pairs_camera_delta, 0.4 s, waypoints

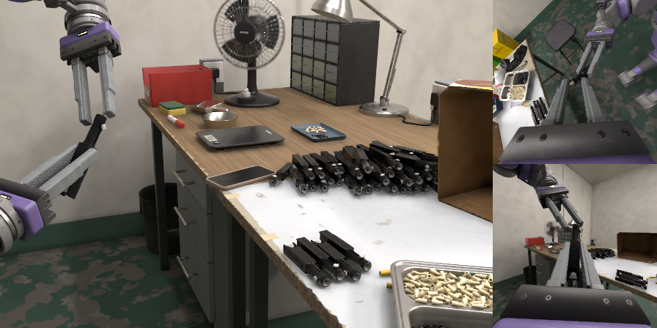R -227 -11 733, 44 -53 73, 90 21 -39, 19. L -212 -74 760, 20 88 -42, -94 29 16, 26. Camera 1172, 0 -95 -32

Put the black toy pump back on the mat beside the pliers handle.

R: position x=+0 y=+0 z=+0 grip=-19 | L: position x=-2 y=+4 z=-1
